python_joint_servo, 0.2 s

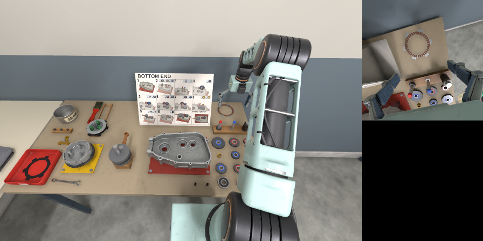R joints 15 57 3 68 -4 56 -11, 637 -143 114, -2 0 -100, 0 -100 0, 138. Torso joints 402. Base. Camera -4 137 753, 63 1 -77, 2 -100 0
arm.servo_j([0.259, 0.994, 0.057, 1.182, -0.067, 0.981, -0.194])
arm.gripper.move(0.138)
torso.move(0.402)
base.move(0.000, 0.000, 0.000)

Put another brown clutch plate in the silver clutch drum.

arm.servo_j([0.235, 1.166, 0.055, 0.926, -0.066, 1.054, -0.182])
